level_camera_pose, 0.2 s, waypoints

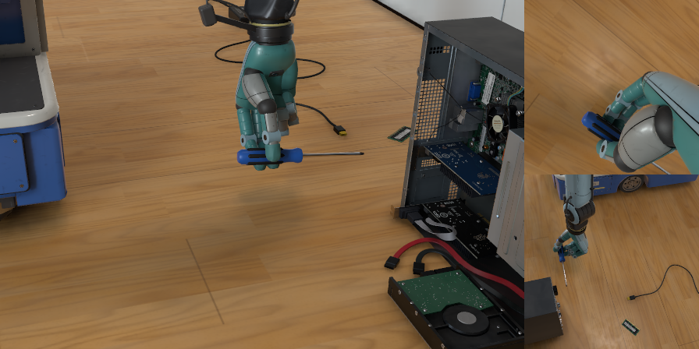R 23 474 943, 23 72 -65, -24 69 68, 18, tips 19 39 147, 28 74 149, 7 75 148, -12 51 67, -26 50 61. Camera 573, 1 47 88, 100 -3 0
R506619486523572435476569568018t500500500i500500500m500500500r500500500l500500500

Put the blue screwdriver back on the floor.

R505619486521578441474562574003t502521493i499490497m499488495l501499500
